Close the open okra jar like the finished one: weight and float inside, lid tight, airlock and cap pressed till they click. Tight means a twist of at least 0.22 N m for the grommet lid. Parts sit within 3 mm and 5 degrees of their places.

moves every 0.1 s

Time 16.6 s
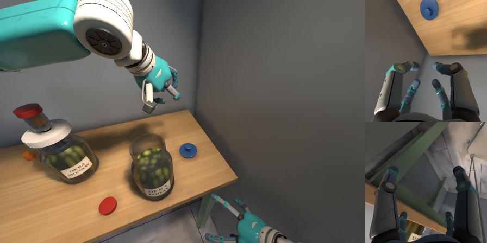C540 R532622279450569552425495435126t500427623i572500623m500572623r428500623e579550191 L491543336531577556441561448040t500527623i526500623m500474623r473500623e403510300 E517539

hold
hold
hold
B500500500 E509500
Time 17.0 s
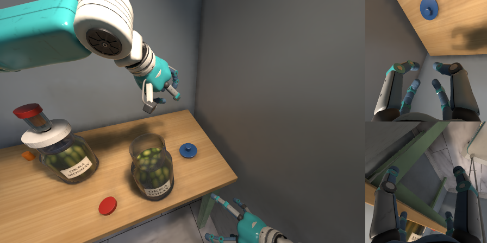C540 R532622279450569552424495435126t500427623i572500623m500572623r428500623e578550191 L491543336531577556441561448040t500527623i526500623m500474623r473500623e403510301 E517539

E532499
E561497
E580496
E579496
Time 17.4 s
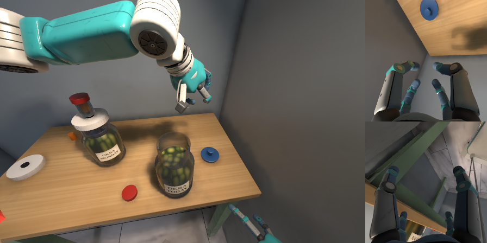C539 R544622270465569563410495456126t500427623i572500623m500572623r428500623e567550172 L519543335544577546429561465040t500527623i526500623m500474623r473500623e424510323 E531538

E557497
hold
hold
hold
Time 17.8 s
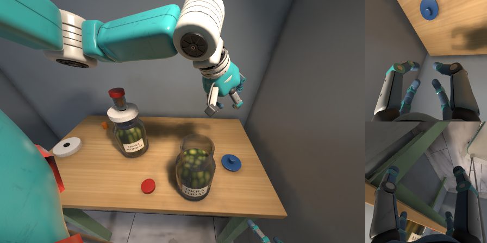C539 R550623263474569568405495469126t500427623i572500623m500572623r428500623e558550163 L534544331550577539425561476040t500527623i526500623m500474623r473500623e439510333 E540538

hold
hold
hold
R500505493499504503500 L503506498498499502500
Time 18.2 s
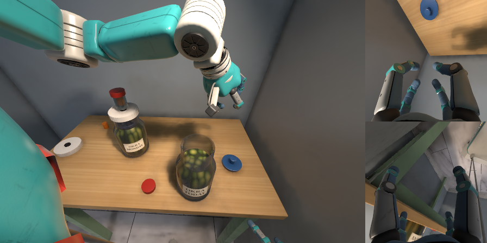C539 R550623262475569568405494470126t500427623i572500623m500572623r428500623e558550163 L535544331550577539425561475040t500527623i526500623m500474623r473500623e440510333 E540538

R500511485497509507500 L506515496495498504500
R500516472496516511500 L511525493492497507500
R500516461495522515500 L514534491489496510500
R500510452494525518500 L516539489487494512500
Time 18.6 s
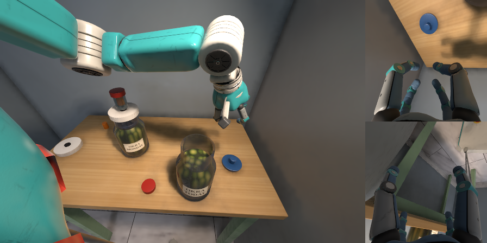C539 R550630249480570569403474498126t500427623i572500623m500572623r428500623e552550156 L540557327538588530420547463040t500527623i526500623m500474623r473500623e448514330 E540538

R499501448495526519500e471490460 L517542489485493514500
R498490447496526519500e466486457 L518543490484493516500
R498480450496525518500 L516543490484492517500
R498473456497522516500 L512538492486492517500
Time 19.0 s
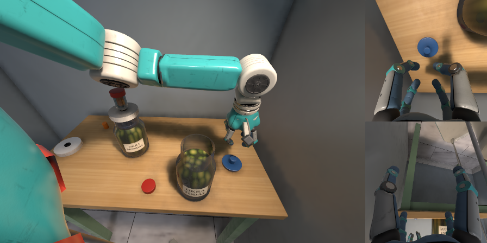C539 R550624226487570570421450536126t500427623i572500623m500572623r428500623e538543137 L547577322512599509417515446040t500527623i526500623m500474623r473500623e466518323 E540538

R498470463498518514500 L507531494488493514500
R498475474499513510500 L503524497492496509500
R499482484500507505500 L500517499497498504500
R499490493500503502500 L499508501
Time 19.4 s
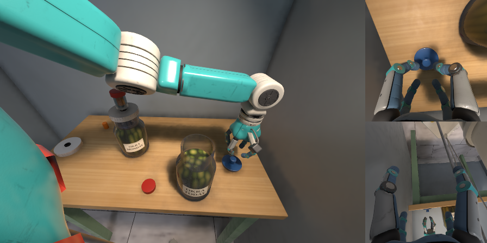C539 R550615216490570571435441549126t500427623i572500623m500572623r428500623e529535126 L548587321500600500419500441040t500527623i526500623m500474623r473500623e477519316 E540538

R499496498
hold
L500499500
hold
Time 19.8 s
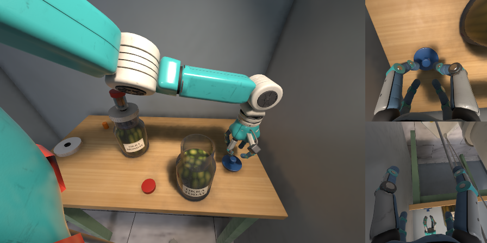C539 R550615216490570571436441549126t500427623i572500623m500572623r428500623e528535125 L548587321500600500419500441040t500527623i526500623m500474623r473500623e477519316 E540538

hold
R500500500
hold
hold
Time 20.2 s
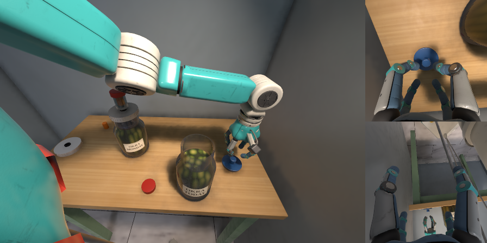C539 R550615216490570571436441549126t500427623i572500623m500572623r428500623e528535125 L548587321500600500419500441040t500527623i526500623m500474623r473500623e477519316 E540538

hold
L499504499
L499511497
L499517496
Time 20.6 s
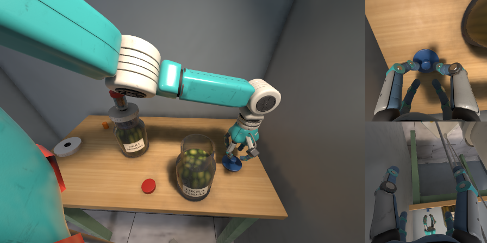C539 R550615216490570571436441549126t500427623i572500623m500572623r428500623e528535125 L548591320500600500419500441040t500527623i526500623m500474623r473500623e477520315 E540538

L499520497
L499518498
L499514499
L500507500
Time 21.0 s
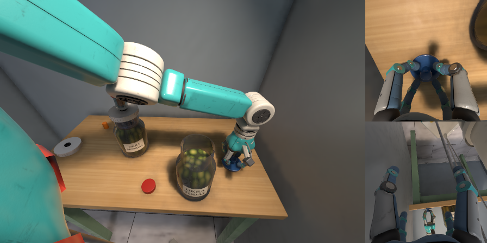C539 R550615216490570571436441549126t500427623i572500623m500572623r428500623e528535125 L547599320500600500419500441040t500527623i526500623m500474623r473500623e479522311 E540538

L500501500
hold
Lt500495500i496500500m500504500r504500500
Lr505500500
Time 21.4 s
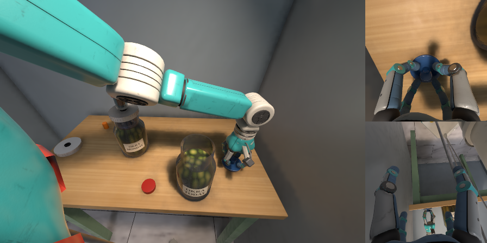C539 R550615216490570571436441549126t500427623i572500623m500572623r428500623e528535125 L547599320500600500419500441036t500525623i525500623m500475623r475500623e479522311 E540538

Lt500495500i495500500m500505500
Lt500495500i495500500m500505500r505500500
Lt500495500i495500500m500505500r505500500
Lt500495500i495500500m500505500r505500500
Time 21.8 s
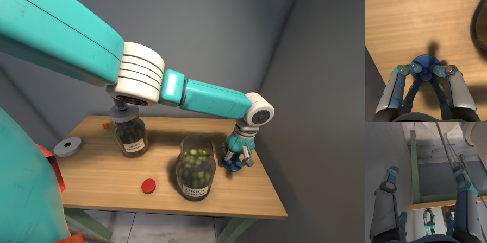C539 R550615216490570571436441549126t500427623i572500623m500572623r428500623e528535125 L547599320500600500419500441025t500518623i520500623m500480623r480500623e479522311 E540538

Lt500495500i495500500m500505500r505500500
Lt500495500i495500500m500505500r505500500
Lt500500499i497500500m500503500r505500500
Lt500496498i495500498m500505498r504500498
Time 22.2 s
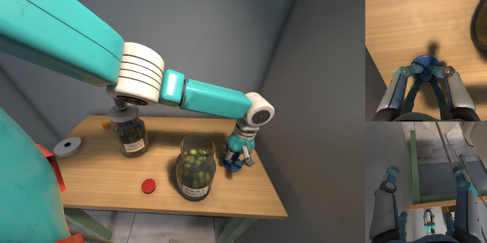C539 R550615216490570571436441549126t500427623i572500623m500572623r428500623e528535125 L548599320500600500419500441020t500517624i517500624m500483624r484500624e479522311 E540538

Lt500489495i486500493m500514493r513500493
Lt500483491i478500487m500522487r521500487
Lt500482490i476500485m500524485r523500485
hold
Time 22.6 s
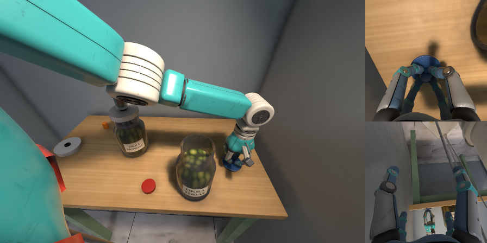C539 R550615216490570571436441549126t500427623i572500623m500572623r428500623e528535125 L547599320500600500419500441017t500515623i516500623m500484623r485500622e479522311 E540538

hold
L500490499r522500487
L500480499
L499468500e493491515
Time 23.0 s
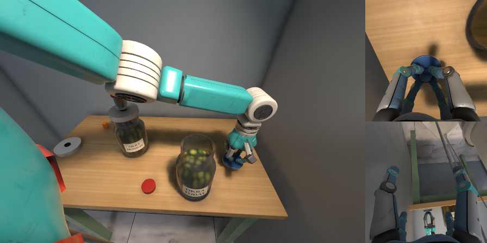C539 R550615216490570571436441549126t500427623i572500623m500572623r428500623e528535125 L547593319500600500419500441017t500515623i516500623m500484623r485500622e478522312 E540538

L498459500500501500500
L496453498500504500500
L493450497500505500500
R500499499 L490449495499507501500
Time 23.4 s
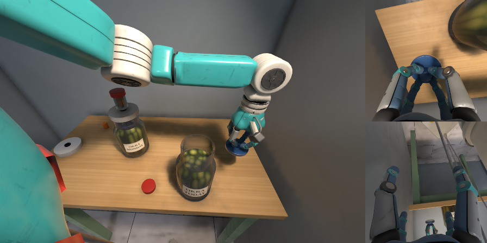C539 R550615216490569571436441549126t500427623i572500623m500572623r428500623e528535125 L545573319501600500416501446017t500515623i516500623m500484623r485500622e473517320 E540538

L487451494499508501500
L483454492500510500500
L478457489500512500500
L472461485500514500500e481481520
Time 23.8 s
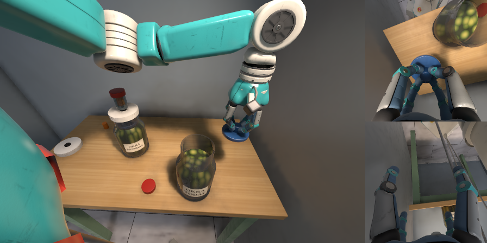C539 R550615216490570571436441549126t500427623i572500623m500572623r428500623e528535125 L537553314501600500408501461017t500515623i516500623m500484623r485500622e467511327 E540538

L467466483500515500500e478470525
L462474481499517501500e475472522
L460482478499517501500e474477517
L460493477500516500500e474484512
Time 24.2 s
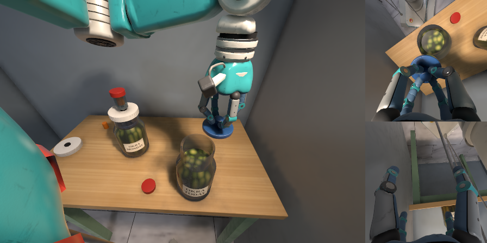C539 R550615216490569571436441549126t500427623i572500623m500572623r428500623e528535125 L520543306501600501401501485017t500515623i516500623m500484623r485500622e456499337 E540538

L463501480500514500500e476493506
L474508485499509501500
L486511492499504500500
L495507497
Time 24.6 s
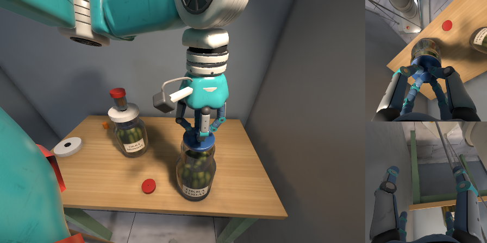C539 R550615216490570571436441549126t500427623i572500623m500572623r428500623e528535125 L510548300501600500400501497017t500515623i516500623m500484623r485500622e448499338 E540538

hold
hold
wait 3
L501499500
hold
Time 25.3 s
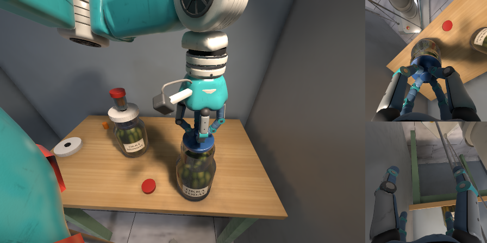C539 R550615216490570571436441549126t500427623i572500623m500572623r428500623e528535125 L510548301501600500400501497017t500515623i516500623m500484623r485500622e448500338 E540538

hold
hold
L500501500500500501500
L500503500
L500504500501500501500
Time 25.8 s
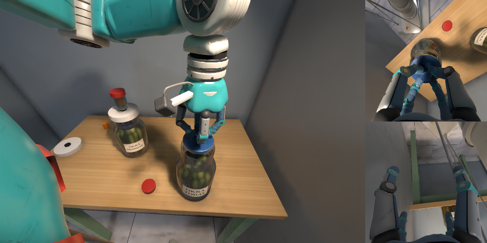C539 R550615216490570571436441549126t500427623i572500623m500572623r428500623e528535125 L510549301500600500400500497017t500515623i516500623m500484623r485500622e448500338 E540538

L500505501
L500511501
L500517500
L500519499
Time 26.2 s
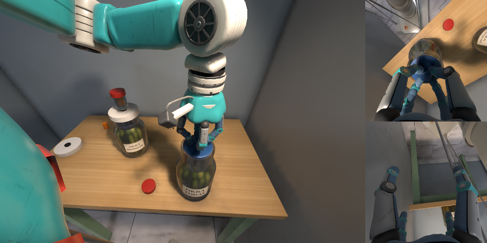C539 R550615216490570571436441549126t500427623i572500623m500572623r428500623e528535125 L511555301500600501400500497017t500515623i516500623m500484623r485500622e448503336 E540538

L499518499t500487493i482500490m501518490r517500491
L499510500t500496498i493500497m500506497r506500497
L500502500t500501500i501500500m500499500r499500500
Lt500502500i502500500m500498500r498500500
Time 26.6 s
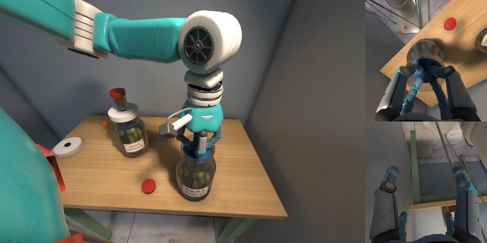C539 R550615216490570571436441549126t500427623i572500623m500572623r428500623e528535125 L511560301500600501400500497020t500516623i517500623m500483623r483500623e447505335 E540538

Lt500503500i503500500m500497500r497500500
hold
Lt500502500
Lt500502500
Li501500500r499500500
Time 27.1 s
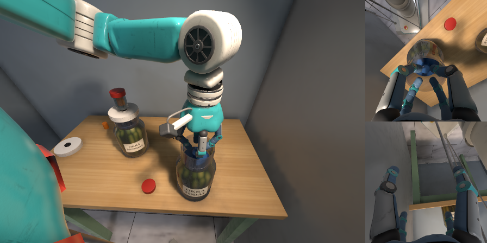C539 R550615216490570571436441549126t500427623i572500623m500572623r428500623e528535125 L511559301500600501400500497026t500520623i520500623m500480623r481500623e447505335 E540538

Lr499500500
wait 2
L500490500r499500500
L500481501t500504500i504500500m500496500r495500500
L500478506500497500500t500507500i507500500m500493500r493500500
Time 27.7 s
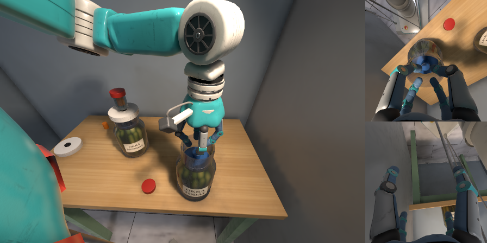C539 R550615216490570571436441549126t500427623i572500623m500572623r428500623e528535125 L511556301500600501400500497028t500521623i521500623m500480623r479500623e448503336 E540538

L498477513500493500500t500506500i506500500
L495475526500486500500
L491475537500480500500
L486477543500477500500
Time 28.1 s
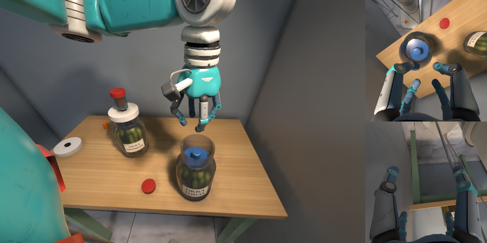C539 R550615216490569571436441549126t500427623i572500623m500572623r428500623e528535125 L508545312499600501403500477039t500527623i526500623m500474623r474500623e442496339 E540538

L482481545500476500500
L477486545500475500500
L472490543500476500500
L469494541501476499500
